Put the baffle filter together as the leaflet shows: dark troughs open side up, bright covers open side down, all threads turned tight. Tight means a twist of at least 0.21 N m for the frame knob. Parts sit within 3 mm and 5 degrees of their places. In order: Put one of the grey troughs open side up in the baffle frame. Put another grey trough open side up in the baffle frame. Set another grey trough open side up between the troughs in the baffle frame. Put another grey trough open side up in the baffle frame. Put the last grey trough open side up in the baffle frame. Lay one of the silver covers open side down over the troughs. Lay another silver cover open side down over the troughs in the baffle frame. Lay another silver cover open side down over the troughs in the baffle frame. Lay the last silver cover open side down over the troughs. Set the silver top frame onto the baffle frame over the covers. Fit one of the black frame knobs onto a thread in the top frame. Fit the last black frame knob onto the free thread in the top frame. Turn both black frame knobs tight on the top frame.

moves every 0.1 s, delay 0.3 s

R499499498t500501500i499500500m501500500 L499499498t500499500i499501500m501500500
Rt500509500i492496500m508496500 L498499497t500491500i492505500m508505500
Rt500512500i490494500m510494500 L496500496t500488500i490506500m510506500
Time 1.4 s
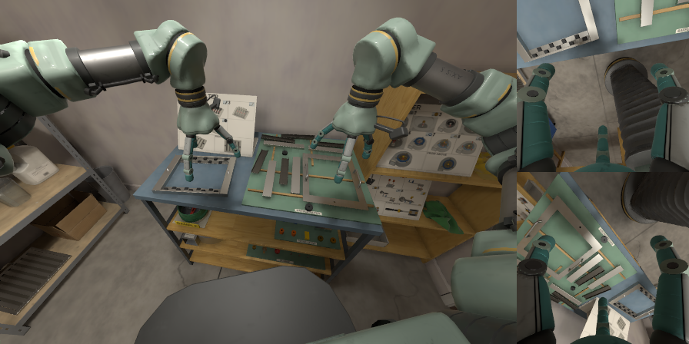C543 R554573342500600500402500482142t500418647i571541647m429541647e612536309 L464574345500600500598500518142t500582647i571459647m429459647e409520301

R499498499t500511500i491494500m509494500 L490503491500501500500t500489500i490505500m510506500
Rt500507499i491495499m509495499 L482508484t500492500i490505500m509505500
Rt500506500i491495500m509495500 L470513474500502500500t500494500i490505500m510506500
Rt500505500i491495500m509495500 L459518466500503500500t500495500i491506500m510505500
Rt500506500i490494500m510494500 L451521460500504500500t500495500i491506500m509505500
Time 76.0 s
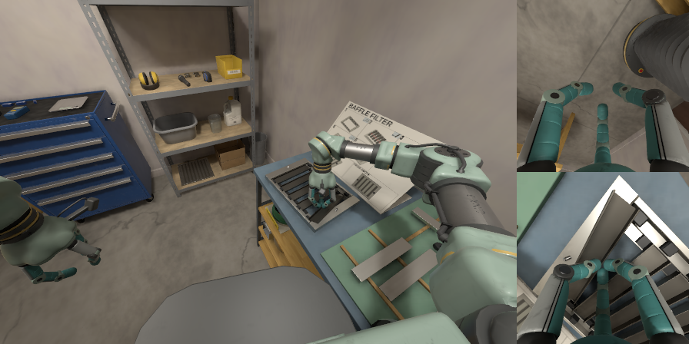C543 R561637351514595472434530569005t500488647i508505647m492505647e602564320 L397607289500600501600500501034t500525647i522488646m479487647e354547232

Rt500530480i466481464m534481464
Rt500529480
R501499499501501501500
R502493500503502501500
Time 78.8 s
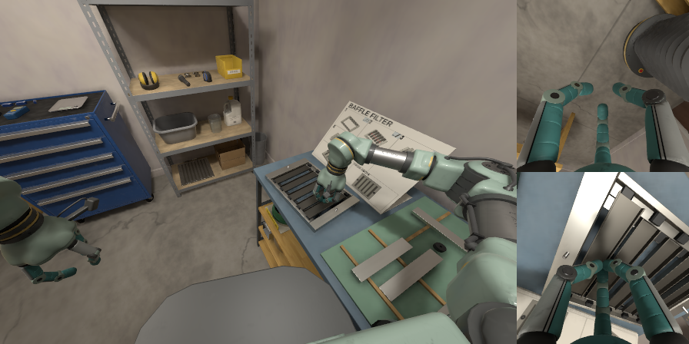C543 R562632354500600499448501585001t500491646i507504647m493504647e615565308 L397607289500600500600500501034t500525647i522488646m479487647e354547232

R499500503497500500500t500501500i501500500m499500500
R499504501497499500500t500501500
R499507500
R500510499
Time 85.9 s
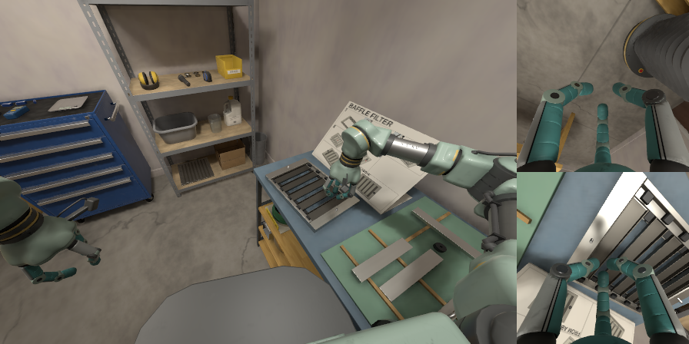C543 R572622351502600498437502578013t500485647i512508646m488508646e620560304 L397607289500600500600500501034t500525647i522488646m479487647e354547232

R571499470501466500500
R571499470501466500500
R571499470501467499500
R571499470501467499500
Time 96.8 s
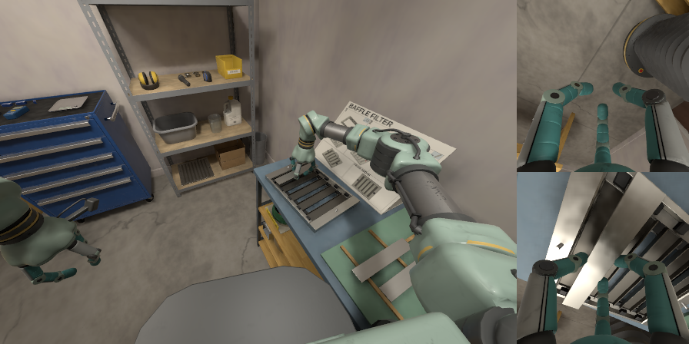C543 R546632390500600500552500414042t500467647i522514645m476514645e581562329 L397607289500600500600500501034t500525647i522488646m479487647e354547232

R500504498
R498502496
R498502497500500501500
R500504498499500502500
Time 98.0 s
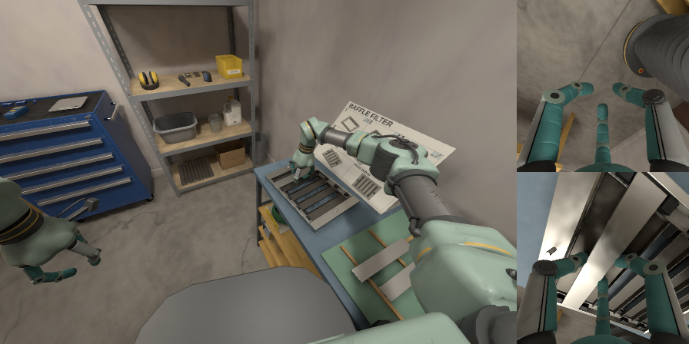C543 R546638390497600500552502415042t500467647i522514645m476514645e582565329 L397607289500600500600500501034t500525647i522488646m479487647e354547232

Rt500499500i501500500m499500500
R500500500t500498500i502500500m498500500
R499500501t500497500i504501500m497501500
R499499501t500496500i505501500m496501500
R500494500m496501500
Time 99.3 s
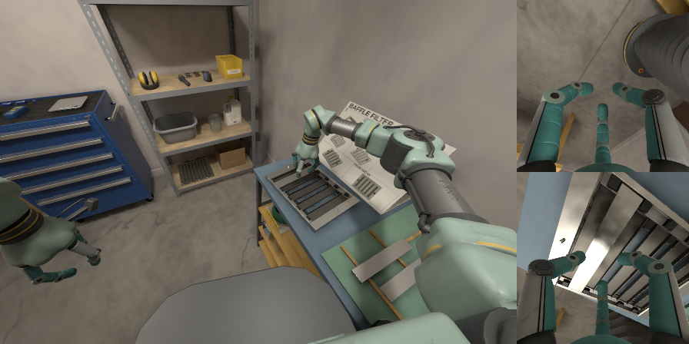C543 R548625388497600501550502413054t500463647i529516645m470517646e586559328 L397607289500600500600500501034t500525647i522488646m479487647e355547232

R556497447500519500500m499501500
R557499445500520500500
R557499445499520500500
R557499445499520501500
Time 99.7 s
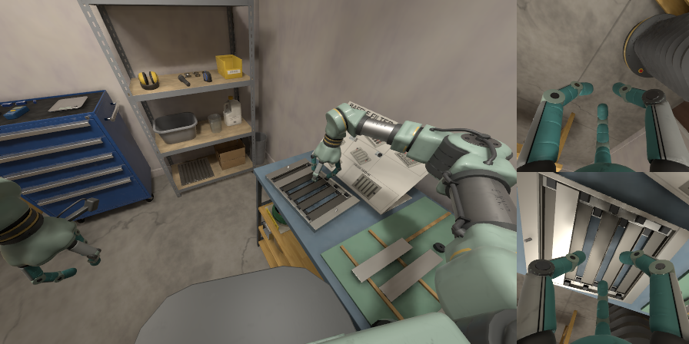C543 R564620373497600501532502405057t500463647i531518646m469518647e605555318 L397607289500600500600500501034t500525647i522488646m479487647e354547232

R557499445499520501500
R557499446499520500500
R556499446499520500500
R556499446499520500500
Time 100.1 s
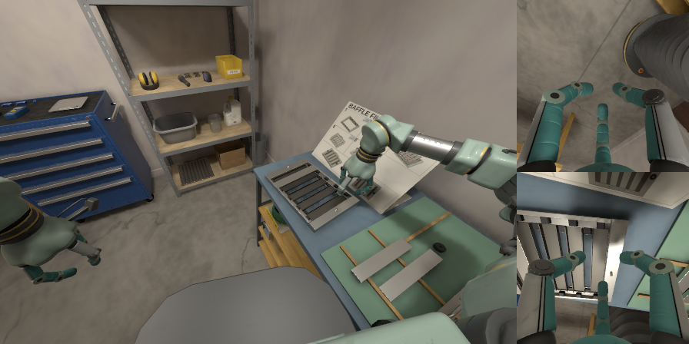C543 R584620354497600502507502400058t500463647i531518646m468519647e625556298 L396607289500600500600500501034t500525647i522488646m479487647e354547232

R556499445500520500500
R556499445499520500500
R556499445499520500500e513495432
R557498446499519500500e508497432
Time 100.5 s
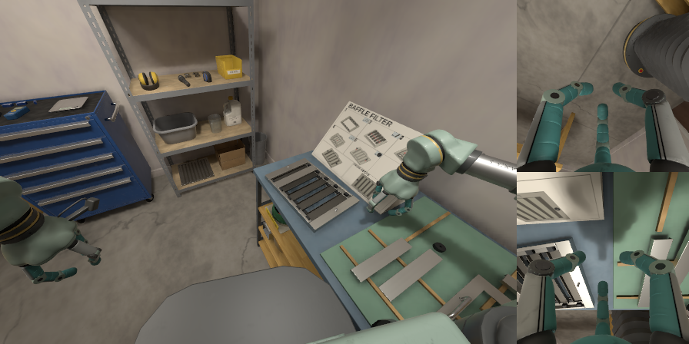C543 R605620334497600502482502402058t500463647i531518646m468519647e638555274 L396607289500600500600500501034t500525647i522488646m479487647e354547232

R556499446500519500500
R556499446500520500500
R556499445500520500500
R557499445500520500500e492496446
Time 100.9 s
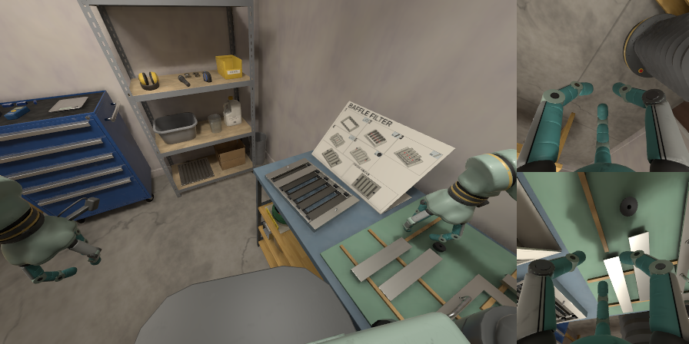C543 R625620315498600502459501409058t500463647i531518646m468519647e643553249 L396607289500600500600500501034t500525647i522488646m479487647e354547233

R556499445499520500500e491500454
R556499446499520500500
R556498446500520500500
R555499447500519500500
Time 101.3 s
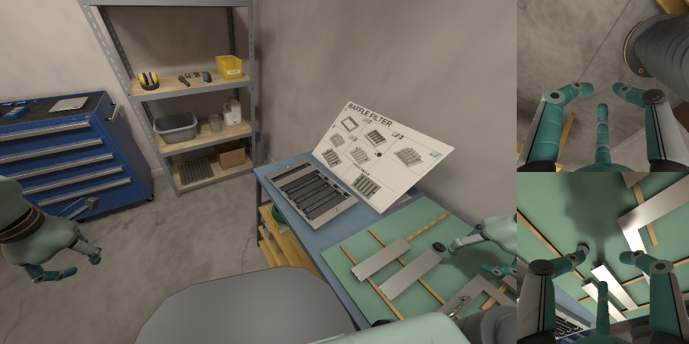C543 R646620296498600503437501422058t500463647i531518646m468519647e641551227 L396606289500600500600500501034t500525647i522488646m479487647e354547233

R553499449500518499500e491499476
R547499454500517499500e494500484
R540499460500515500500e497502491
R531499469500511500500e499501496
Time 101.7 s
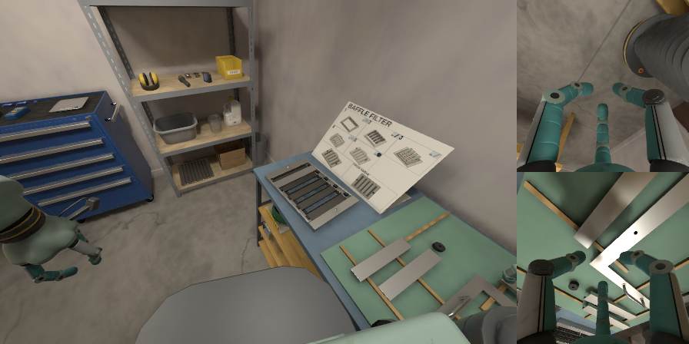C543 R666620277498600503420500440058t500463647i531518646m468519647e637551213 L396607290500600500600500501034t500525647i522488646m479487647e354547233

R523502478499508500500e498503497
R514507487499505499500
R507511493
R502511497
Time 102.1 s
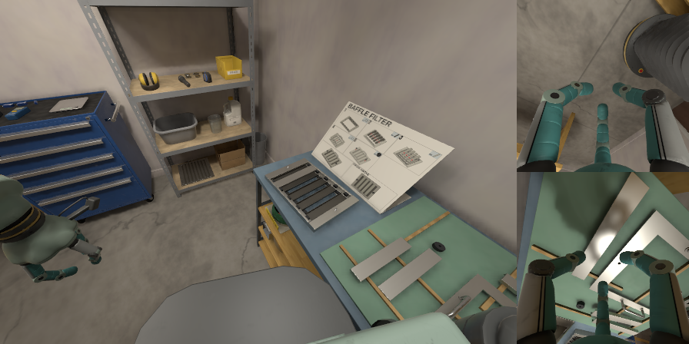C543 R680620263498600504411500455058t500463647i531518646m468519647e636551209 L396607290500600500600500501034t500525647i522488646m479487647e354547234

R500507498
hold
hold
hold
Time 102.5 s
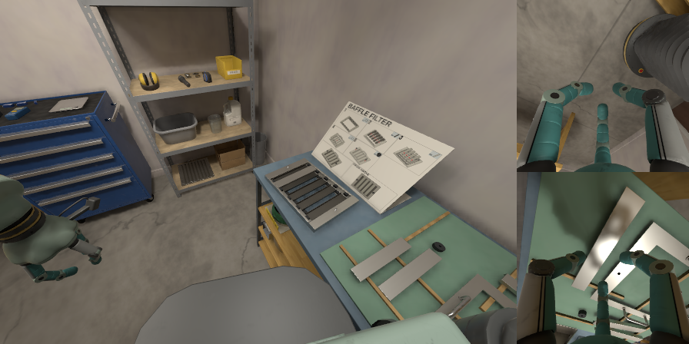C543 R683624261499600503409500458058t500463647i531518646m468519647e636553209 L396607290500600500600500501034t500525647i522488646m479487647e354547233

hold
hold
R499499499
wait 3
R498507499t500497500i503502501m497501500
R497515498500500501500
R497521498t500498500m498501500
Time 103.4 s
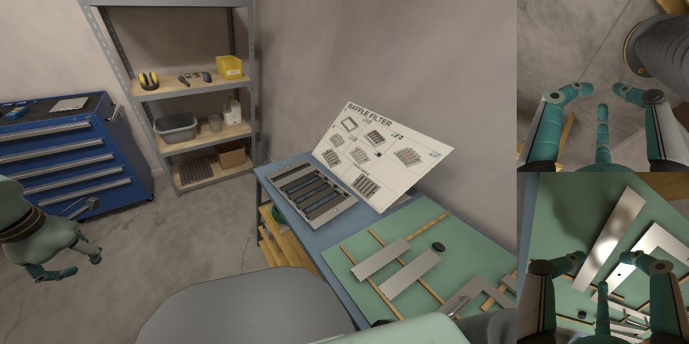C543 R682625261499600503409500458058t500463647i531518646m468519647e636554209 L396607290500600500600500501034t500525647i522488646m479487647e354547233

R498522499500500502500
R499520499
R499516500
R499509499
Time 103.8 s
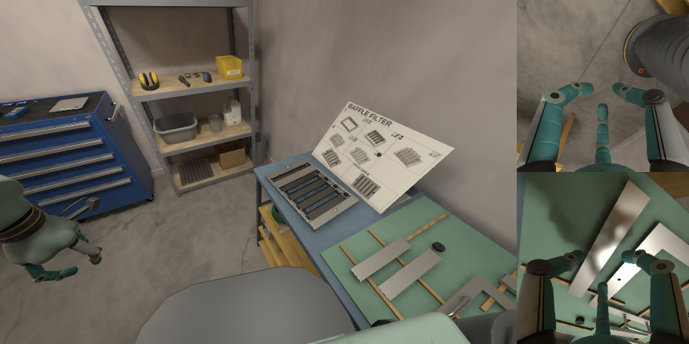C543 R682631261498600503409500458063t500460647i534520647m466520647e636556209 L396607290500600500600500501034t500525647i522488646m479487647e354547233

hold
hold
hold
Rt500505500i496497500m504498500
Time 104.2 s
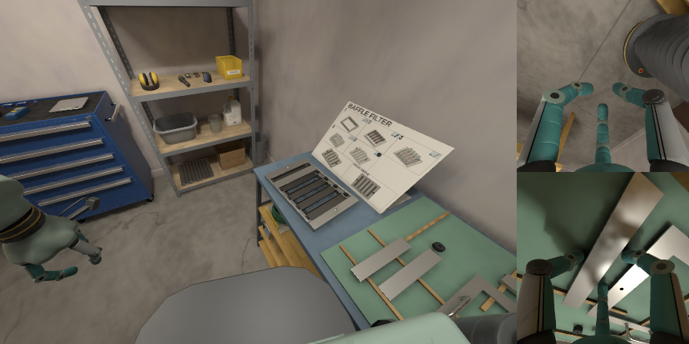C543 R681636261497600503409498458063t500460647i534520647m466520647e636559210 L396607290500600500600500501034t500525647i522488646m479487647e354547233

R500499499i495497500
Rt500505500i495497500m504498500
Rt500506500i495497500m504498500
Rt500506500i495497500m504498500
Rt500501500i498499500m504498500
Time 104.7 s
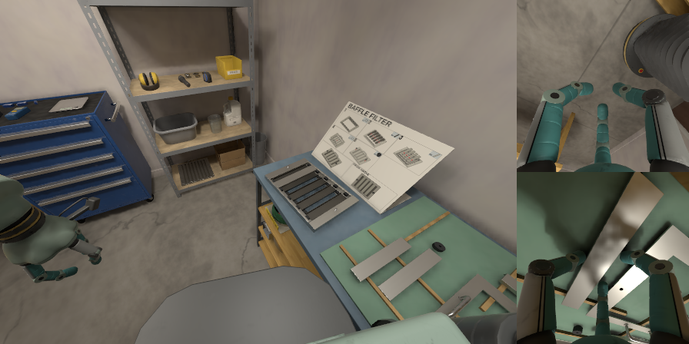C543 R681636261497600503409498458057t500464647i531518647m468518647e636559210 L396607290500600500600500501034t500525647i522488646m479487647e354547233

Ri500499499m504497500
Rm504497500
Rm505497500
Rm505496500
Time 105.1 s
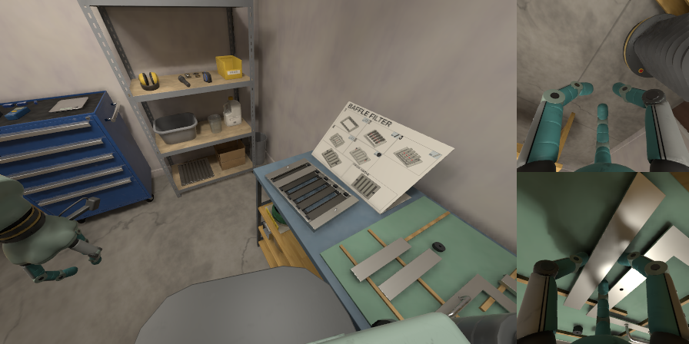C543 R682636261497600503409499458049t500467647i527517647m472517647e636559210 L396607290500600500600500501034t500525647i522488646m479487647e354547233

Rm505496499
Rm505496499
Rm506496499
Rt500503499i499499500m503497499
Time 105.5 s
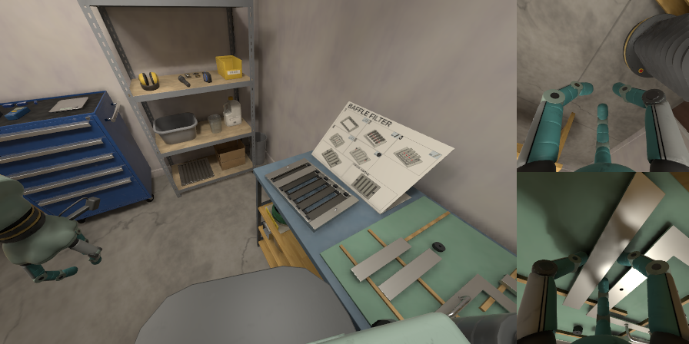C543 R682636261497600503409499458047t500466647i528516646m476515647e636559210 L396607290500600500600500501034t500525647i522488646m479487647e354547233

Rt500507498i494497498m505495497
Rt500511497i490494497m509493496
R499498499t500512497i490494497m510492495
R499493499i494495498m509491496
R499486499t500510497i497495498m507491496
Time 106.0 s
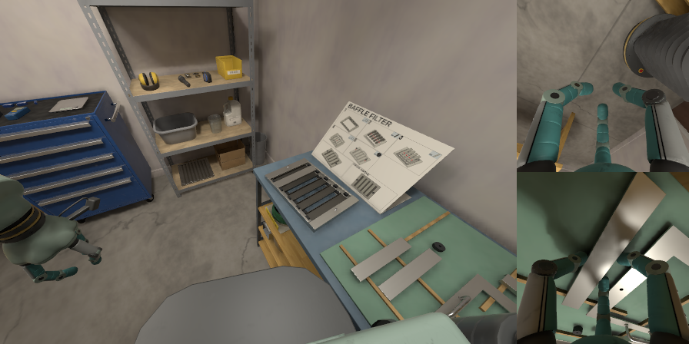C543 R682636261497600503409499458044t500466647i526515646m479514647e636559210 L396607290500600500600500501034t500525647i522488646m479487647e354547233

R497473501m505490496e499489496
R491463504
R479462511500502499500i499495499m504489497
R465468519500504500500
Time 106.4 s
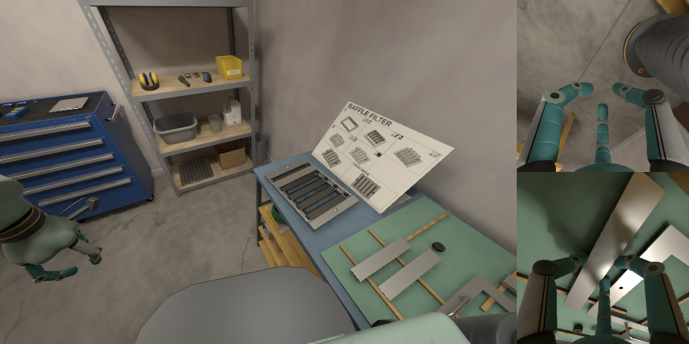C543 R681635261497600503409498458039t500467647i521514645m482514646e636558210 L396607290500600500600500501034t500525647i522488646m479487647e354547233

R452480528500505500500e498496495
R444489533500506500500
R446495533500506500500
R454498528500505500500i500495499m504489496
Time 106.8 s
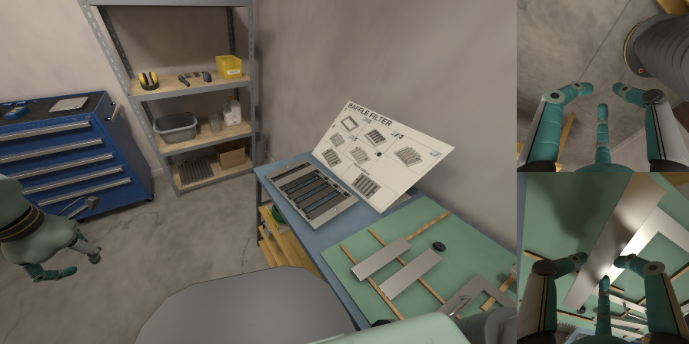C543 R677623264498600503409499459039t500466647i521514645m482513646e635552208 L396606290500600500600500501034t500525647i522488646m479487647e354547234

R468499518
R482499510
R492499503501501501500i501495500m503489497
hold
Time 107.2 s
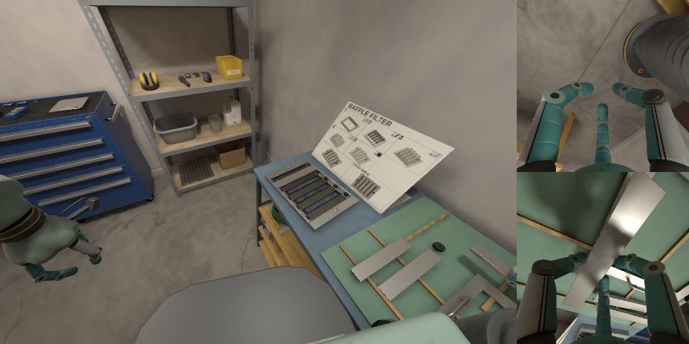C543 R657620276499600502406499466039t500466647i521513645m481513646e636553209 L396607290500600500600500501034t500525647i522488646m479487647e354547233

hold
hold
hold
B502504494
